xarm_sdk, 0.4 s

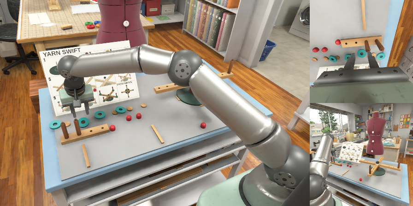R 573 467 144, 17 -1 -99, 1 100 0, 38. Base. Camera -119 496 714, 70 -36 -62, -42 -91 5
arm.set_servo_cartesian([572.6, 467.0, 144.2, -179.7, 9.5, 179.2])
arm.set_gripper_position(292)
base.move(0.0, 0.0, 0.0)

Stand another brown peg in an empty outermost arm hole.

arm.set_servo_cartesian([578.6, 492.3, 141.4, -180.2, 9.9, 179.9])
